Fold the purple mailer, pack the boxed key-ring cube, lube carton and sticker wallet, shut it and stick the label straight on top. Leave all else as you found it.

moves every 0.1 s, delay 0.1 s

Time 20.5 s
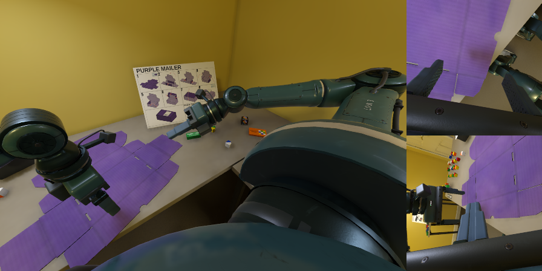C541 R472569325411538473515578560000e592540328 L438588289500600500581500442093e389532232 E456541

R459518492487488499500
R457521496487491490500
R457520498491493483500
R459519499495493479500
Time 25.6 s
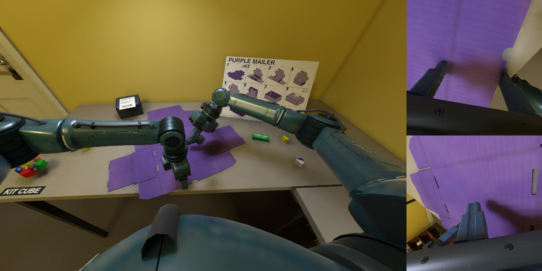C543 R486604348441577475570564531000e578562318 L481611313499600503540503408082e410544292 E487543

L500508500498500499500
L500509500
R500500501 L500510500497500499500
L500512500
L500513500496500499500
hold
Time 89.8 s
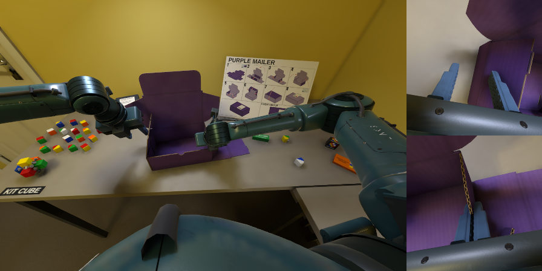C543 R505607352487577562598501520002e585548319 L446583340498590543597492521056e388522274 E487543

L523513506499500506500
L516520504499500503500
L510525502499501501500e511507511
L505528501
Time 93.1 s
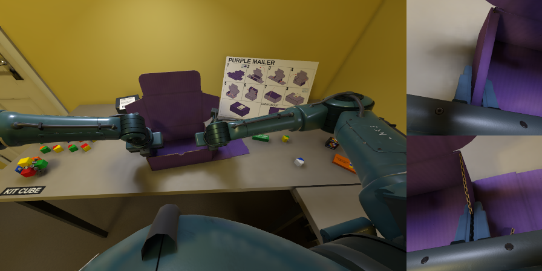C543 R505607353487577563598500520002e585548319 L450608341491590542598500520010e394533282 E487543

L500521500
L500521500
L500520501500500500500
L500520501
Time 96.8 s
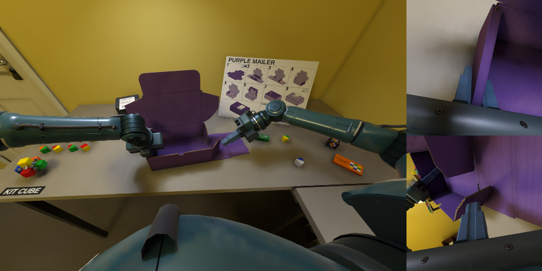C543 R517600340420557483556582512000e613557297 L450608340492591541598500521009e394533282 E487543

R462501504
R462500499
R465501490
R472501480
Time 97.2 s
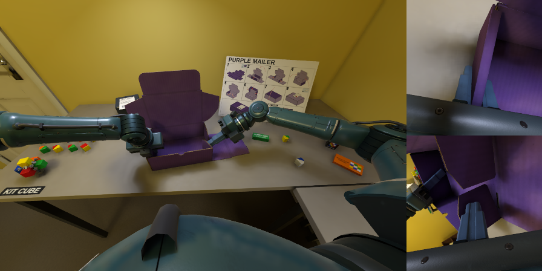C543 R503600339420558483556582512000e605559304 L450608340492591541598500521009e394533281 E487543

R481501477
R491501484
hold
hold
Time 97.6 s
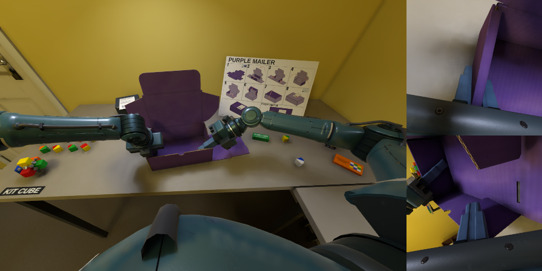C543 R497600332420558483556582512000e605559304 L450608340492591541598500520009e394533281 E487543

hold
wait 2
R501501502
hold
R500501501
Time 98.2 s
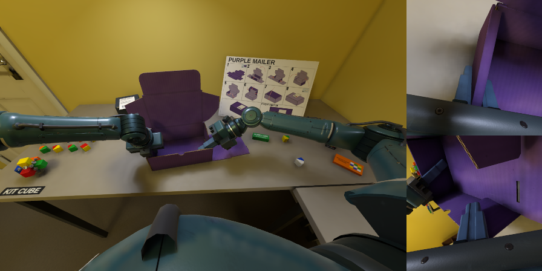C543 R498600332420557483556582512000e605559304 L450608340492591541598500520009e394533281 E487543

hold
hold
R503485505503505500500
R508470511506509501500e515481492
R520466519507508500500
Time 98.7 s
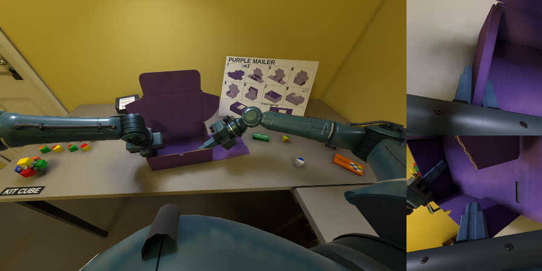C543 R499596334419558488557582512000e608556302 L450608340492591541598500520009e394533281 E487543

R531474524505505497500
R539481529502503496500 L499509501501500498500
R542485530501501495500 L499509501502500495500
R545489530500500494500 L499509501502500494500
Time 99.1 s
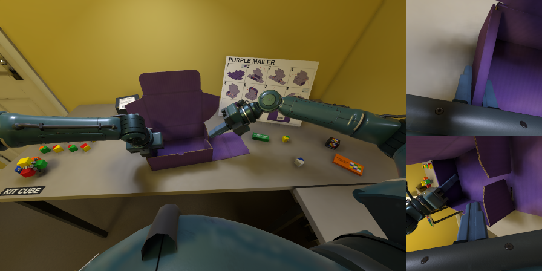C543 R512585344421561498560579512000e613550298 L450608340493591541598498520009e393533280 E487543

R547491529500499494500 L500509501502500493500
R549496525499497495500e503492498 L500509501502500493500
R551502519497495495500 L500509501502500493500
R553508514495494495500 L500509501502499493500
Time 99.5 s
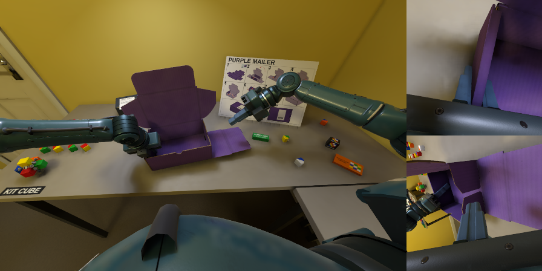C543 R532582354426567495566574514000e615548296 L450608340502590543597489520009e389535277 E487543

R550513510495494495500 L500509501502499493500
R534525506496496496500 L500509501502499493500
R515535503498498498500 L500508500502500494500e493505493
R498537500499499499500 L500508500502500496500e496503496
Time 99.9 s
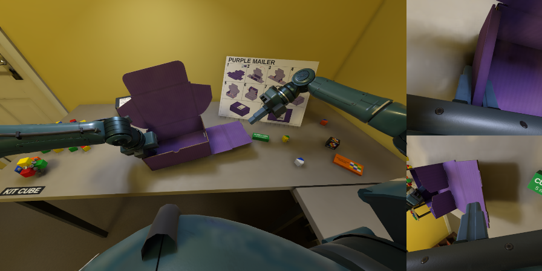C543 R549589358430570486569571514000e615550296 L450608341510589545596479520009e386536274 E487543

R488530499
R481520497
R478513496
R478511496
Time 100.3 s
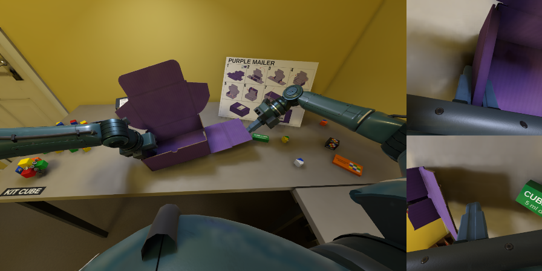C543 R544601357431571485569571515000e613553298 L449609340512588545595477519009e386537273 E487543

R479511496
R485503499502503500500 L501509501501499503500
R492493501506506501500 L501509501500499507500
R494485503509508501500 L501509501500499508500
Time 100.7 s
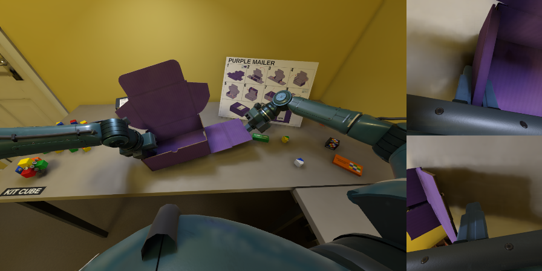C543 R537603355431571489570570514000e613554297 L450609340510589544596479520009e387536275 E487543

R491483503510509500500 L501509501500500508500
R487481503511510498500 L500509501500499508500
R484481503512511497500 L500509501500499509500
R481482502515512494500 L500509501499499509500
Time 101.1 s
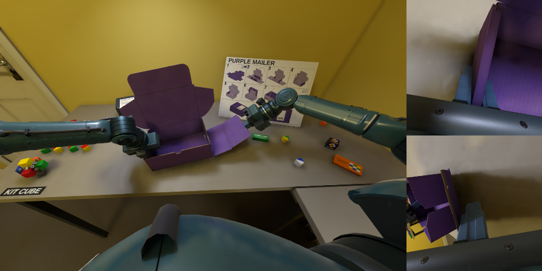C543 R533596356431572509573567515000e617550293 L450609340501591542598490520009e391535279 E487543

R479483502516511493500 L500509501500500509500
R485488501511507495500 L499509501500500506500
hold
hold
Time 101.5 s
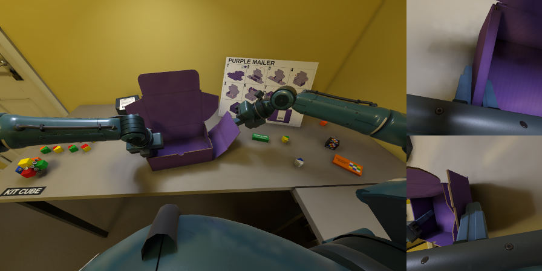C543 R526590357439574530579558517000e617548293 L450609341493591540598499520009e394534281 E487543

hold
hold
R496500500502500487540e490492514
R492498499505500475540 Le503501502
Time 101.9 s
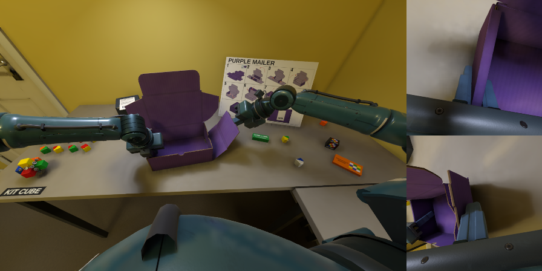C543 R526590356444577530583554517000e616547295 L450609341492591540598500520009e394534281 E487543

R482492498507501471540
R476490497506501474540
R470490495505501479540
R468492494504501484534
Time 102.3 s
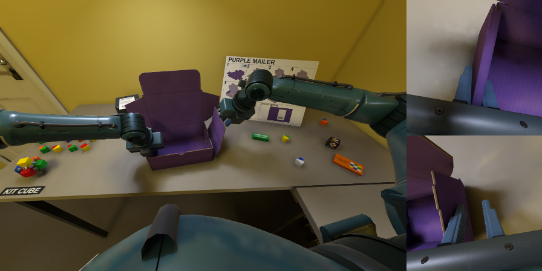C543 R517585355474589538596519520035e601541310 L450608341492591540598500520009e395532282 E487543

R469497494503500488500
R470500495502500490500
R472506495501500492500
R476513495501499494500
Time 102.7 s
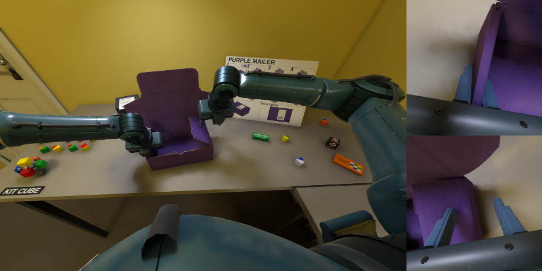C543 R505585352489591541598503520059e585538319 L450608341493591540598499520009e394532281 E487543

R484520497500499497500
R490525499500500499500e489506504
R495528500e495509502 Le500505501
R499529500
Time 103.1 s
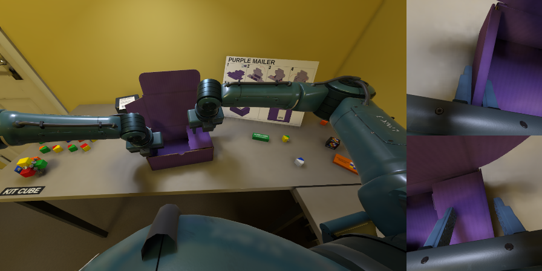C543 R500594351492590542598500520060e579541321 L450609341492591540598500520009e395532282 E487543

R502530501
R504528502
R502519502
R501508501
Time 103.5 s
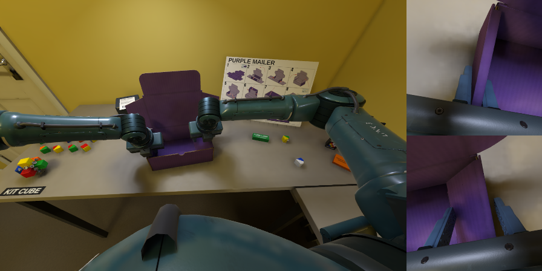C543 R501605351491591541598500520060e579547321 L450609341492591540598500520009e395533282 E487543

hold
hold
R502504501500499499460
R504507502500499499460
R506508502499500499460
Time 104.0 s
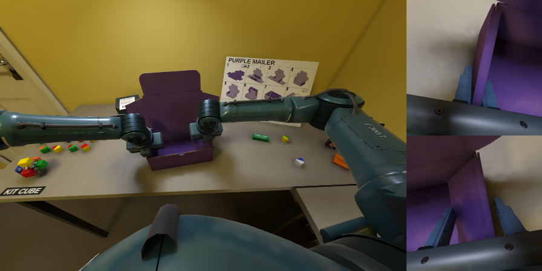C543 R501606351491591542598500521053e580547320 L450609341492591540598500520009e395533282 E487543

R507506503500501500460
R507503503500500500461
R506502502
R506502502
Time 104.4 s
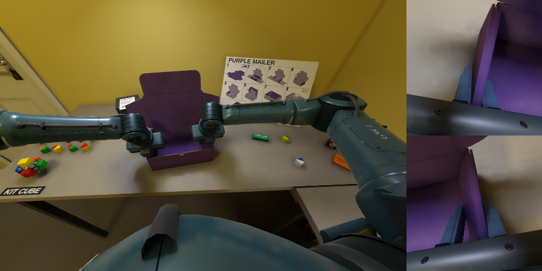C543 R503607352490591541598501521025e582548320 L450609341492591540598499520009e395533282 E487543

R505502502
R503502501
R500501500
R500500500
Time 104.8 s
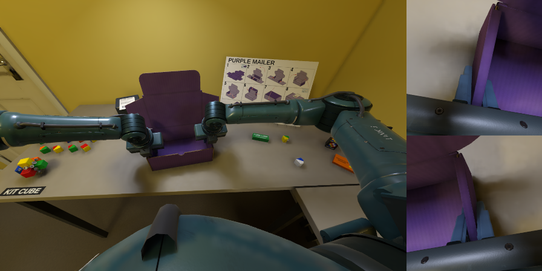C543 R505607352491591541598501520009e583548319 L450609341492591540598500520009e395533282 E487543

R500499500
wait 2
R499500501
hold
R499501501500499500507
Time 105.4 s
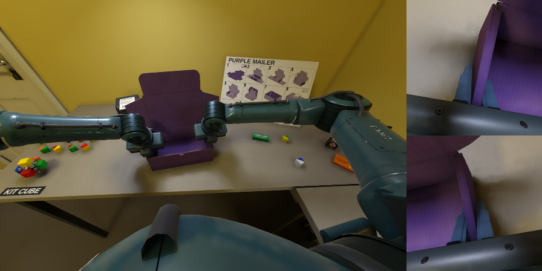C543 R505607352492591541598500520009e583548319 L450609341492591540598500520009e394533282 E487543

R500504501
R500508501
R500511500
R500515500
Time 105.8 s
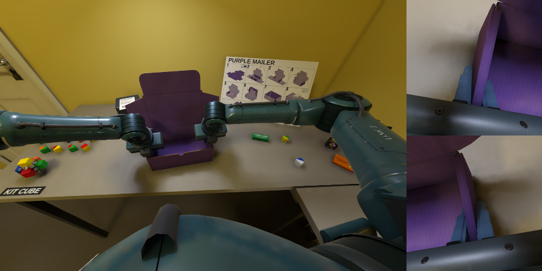C543 R505607352491590542598500520010e583548319 L450609341492591540598500520009e395533282 E487543

R500518500
R500520500
R500519500e496504501
R500521500e496504501
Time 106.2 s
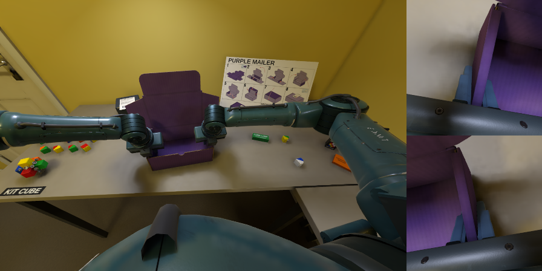C543 R505610353491591541598500520010e583549320 L450609341492591540598500520009e395533282 E487543

R500521501e498506500
Re498511499
R500520501
L500509500502500501500
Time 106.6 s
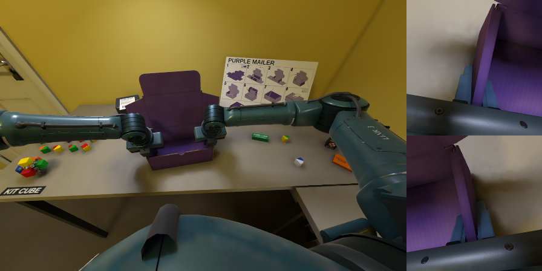C543 R505610353491591541598500520009e582549320 L450609341492591540598500520009e395533282 E487543

hold
hold
R500509501501500499540 L500503500502500501521
R501499501501500499540 L501498500502501500500
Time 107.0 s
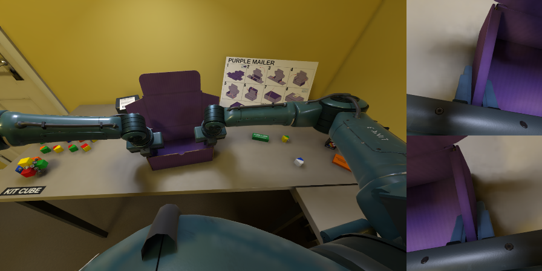C543 R505610353491591541598500520009e582549320 L450609341492591540598500520009e395533282 E487543

R501497501501500500540 L501497500
R500494501502500500535 L500495499
R501480494 L501480495
R502462488e507481499 L502463489
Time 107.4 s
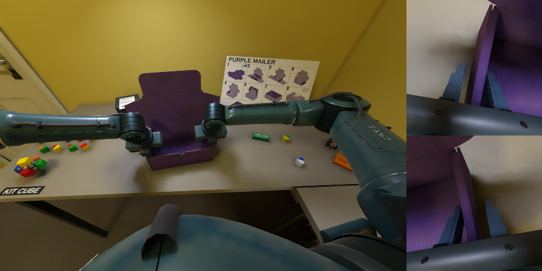C543 R505608352492591541598500520042e583547319 L450606340492591541598500519030e394531280 E487543

R505452484e507474499 L502453484
R509455484e510476496 L499456483499500501500e493476487
R526469490497497499500e526484488 L484467481496500500500e484482478
R545483496495494498500 L468477479494500499500e474489468
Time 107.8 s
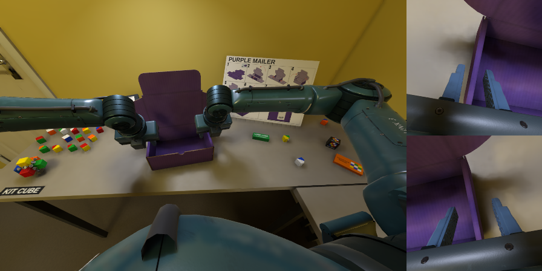C543 R508589345492591541598499521054e590538317 L450588333492591541598500519030e389521274 E487543

R557495500495493497500 L456489476493500498500e470498461
R559499502495492497500 L452493477492500499500e470503459
R560501503494492497500 L451495477491499499500
R560501503494491497500 L454495479492500499500
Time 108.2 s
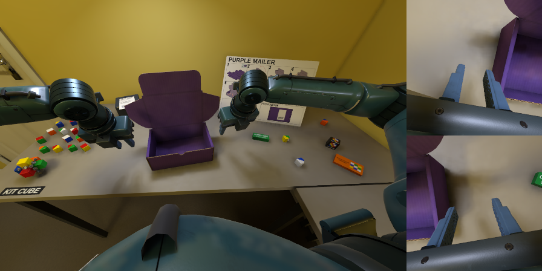C543 R531587346491594534595498531054e610538303 L432583324494595532598500519030e377522257 E487543

R561501502495491496500 L470497486495500499500
R561501502495492496500
R561501502494492497500
R561501502494492497500
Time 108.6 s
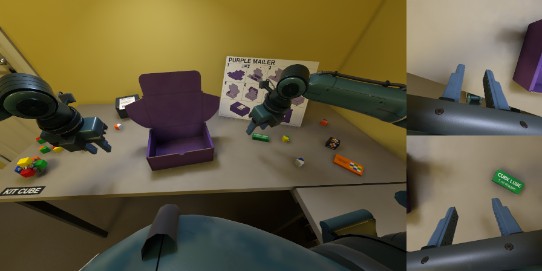C543 R557587347492596526590497543054e622539287 L422582319495596526598499519030e373524250 E487543

R560501502495491496500 L500501500
R560501502495491496500
R560500502494492497500
R560500502494492497500
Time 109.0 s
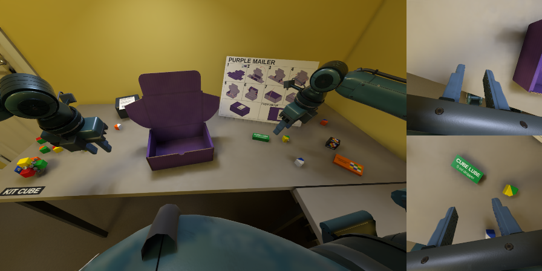C543 R582587347493598517584496554054e628540276 L422582319495596526598500519030e374524250 E487543

R561500502495491496500
R561500502495491496500
R560500502495492497500
R560500502495492497500
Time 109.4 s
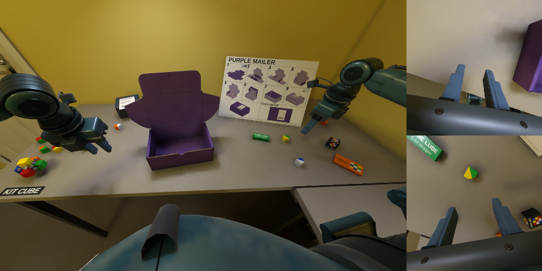C543 R607587348496600509577498564054e629540272 L422582319495596526598500519030e374524250 E487543

R560500503495491496500
R558503503495492496500
R547518502496493497500
R534530502497495498500
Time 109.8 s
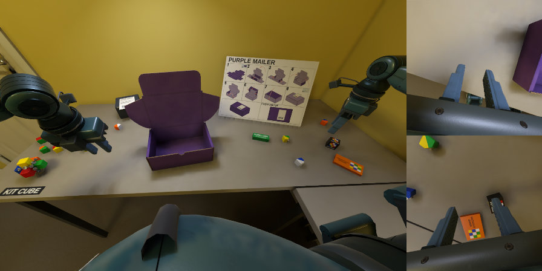C543 R632588349499600501569500572054e628540274 L422582319495596526598500519030e374524250 E487543

R517525501
R505510501
hold
hold
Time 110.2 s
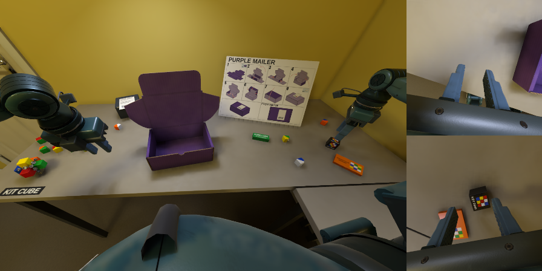C543 R638595349500600500567500574054e628541276 L422582319495596526598500519030e374524250 E487543

hold
hold
L500499500
L500499499
hold
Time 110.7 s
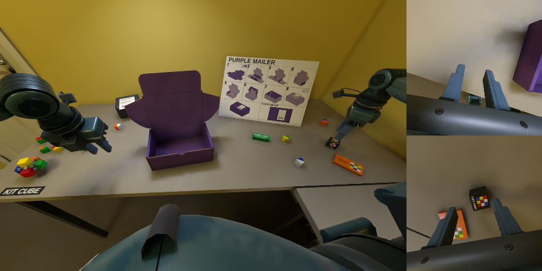C543 R638595349500600500567500574054e628541276 L422582319495596526598500519030e374524250 E487543

hold
hold
R505512501500499500500
R511524502500498500500
R509528501
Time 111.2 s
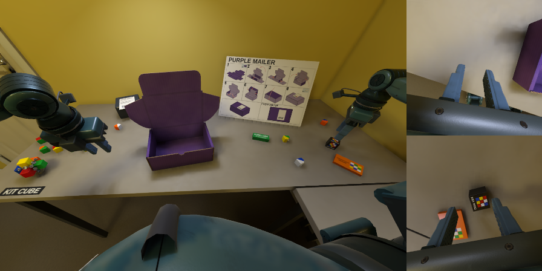C543 R639598350500600500566500575054e627542277 L422582319495596526598500519030e374524250 E487543

R504524501
R500521500
R500519500
R500512500
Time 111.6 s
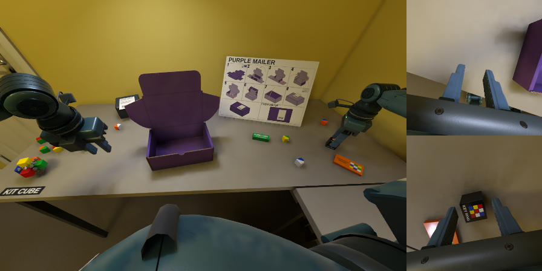C543 R641608350500600500566500575054e627543277 L422582319495596526598500519030e373524250 E487543

hold
hold
hold
hold
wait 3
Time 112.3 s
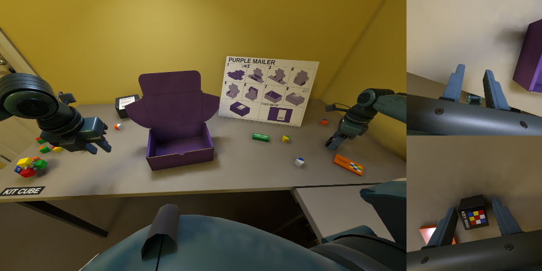C543 R641610350500600500566500575054e627543278 L422582319495596526598500519030e373524250 E487543

R501500500500500500476
hold
hold
hold
hold
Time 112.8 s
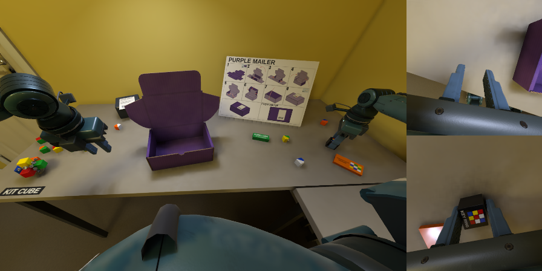C543 R641610350500600500566500575034e627543278 L422582319495596526598500519030e373524250 E487543

hold
R500500500500500500496
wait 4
R500478500
R499456500
R495445499500499500500
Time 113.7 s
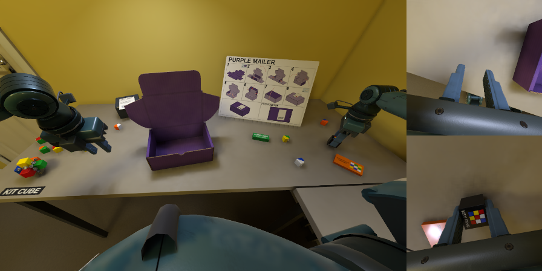C543 R641602350500600500566500575033e627542277 L422582319495596526598500519030e373524250 E487543

R488450498500498500500
R472464497500495500500
R456479497499492500500
R446492497499490500500
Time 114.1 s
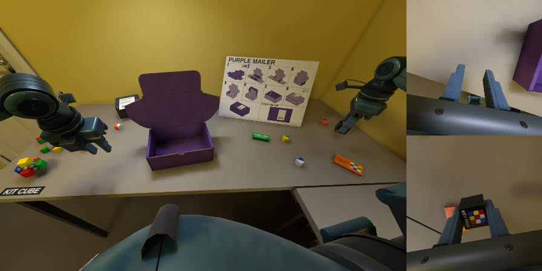C543 R630586349501600500560500580033e628540275 L422582319495596526598500519030e373524250 E487543

R442498497500489500500
R442500496500489500500
R441500496500489501500
R441500497499490501500
